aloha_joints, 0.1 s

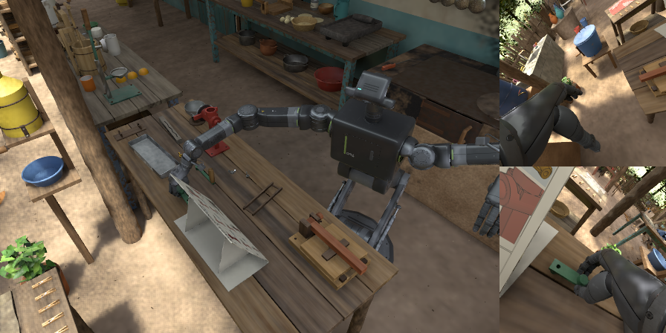R joints 88 67 -85 54 89 -45 2, 592 -617 29, 0 0 -100, 97 -26 0, 18, tips 15 30 124, 24 63 125, 7 63 125, -10 40 60, -21 40 55. L joints 41 114 7 101 114 -86 13, 352 454 398, 0 0 -100, -100 0 0, 96, tips 15 12 123, 21 -106 124, 4 -106 125, -13 -107 122, -28 -104 102. Torso joints 182. Base. Camera 1216 359 1171, -56 -49 -67, -62 78 -5
[0.710, 1.997, 0.129, 1.764, 1.991, -1.509, 0.231, 1.00, 0.015, 0.012, 0.123, 0.021, -0.106, 0.124, 0.004, -0.106, 0.125, -0.013, -0.107, 0.122, -0.028, -0.104, 0.102, 1.527, 1.170, -1.488, 0.945, 1.545, -0.792, 0.043, 0.19, 0.015, 0.030, 0.124, 0.024, 0.063, 0.125, 0.007, 0.063, 0.125, -0.010, 0.040, 0.060, -0.021, 0.040, 0.055, 0.182, 0.000, 0.000, 0.000]

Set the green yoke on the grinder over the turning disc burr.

[0.711, 1.996, 0.128, 1.764, 1.991, -1.510, 0.231, 1.00, 0.015, 0.012, 0.123, 0.021, -0.106, 0.124, 0.004, -0.106, 0.125, -0.013, -0.107, 0.122, -0.028, -0.104, 0.102, 1.539, 1.173, -1.484, 0.947, 1.540, -0.807, 0.043, 0.04, 0.018, 0.055, 0.115, 0.022, 0.050, 0.121, 0.006, 0.051, 0.120, -0.010, 0.041, 0.058, -0.021, 0.040, 0.054, 0.183, 0.000, 0.000, 0.000]
